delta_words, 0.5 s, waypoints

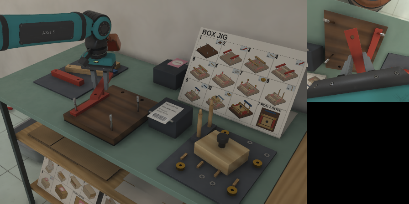R -192 594 1037, -1 100 1, -98 -1 18, 29. Base. Camera 730, 0 54 84, 100 1 0

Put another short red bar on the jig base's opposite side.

R right 81 down 16 near 80 cw 26 close 10 B500500500
